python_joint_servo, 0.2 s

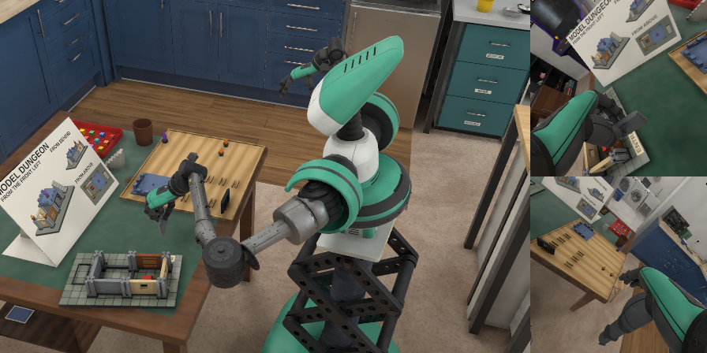R joints 15 55 43 139 81 -113 18, 336 -341 316, 1 0 -100, 98 20 1, 96, tips 15 -12 123, 21 106 124, 4 106 125, -13 107 122, -28 104 102. L joints 75 64 -68 118 46 -84 73, 527 257 155, 0 1 -100, -93 -36 0, 5, tips 15 -39 123, 23 -59 125, 6 -59 125, -10 -42 56, -22 -42 51. Torso joints 220. Base. Camera -204 1206 1255, 30 -72 -62, -91 -42 4
right.servo_j([0.262, 0.957, 0.757, 2.433, 1.420, -1.980, 0.313])
right.gripper.move(0.096)
right.move_thumb(0.015, -0.012, 0.123)
right.move_index(0.021, 0.106, 0.124)
right.move_middle(0.004, 0.106, 0.125)
right.move_ring(-0.013, 0.107, 0.122)
right.move_little(-0.028, 0.104, 0.102)
left.servo_j([1.312, 1.117, -1.190, 2.061, 0.799, -1.467, 1.273])
left.gripper.move(0.005)
left.move_thumb(0.015, -0.039, 0.123)
left.move_index(0.023, -0.059, 0.125)
left.move_middle(0.006, -0.059, 0.125)
left.move_ring(-0.010, -0.042, 0.056)
left.move_little(-0.022, -0.042, 0.051)
torso.move(0.220)
base.move(0.000, 0.000, 0.000)

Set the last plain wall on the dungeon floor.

right.servo_j([0.265, 0.960, 0.756, 2.431, 1.423, -1.981, 0.314])
left.servo_j([1.312, 1.233, -1.176, 2.011, 0.854, -1.375, 1.190])
left.gripper.move(0.000)
left.move_thumb(0.017, -0.052, 0.119)
left.move_index(0.022, -0.053, 0.123)
left.move_middle(0.006, -0.052, 0.122)
left.move_ring(-0.011, -0.042, 0.057)
left.move_little(-0.021, -0.041, 0.051)
torso.move(0.219)
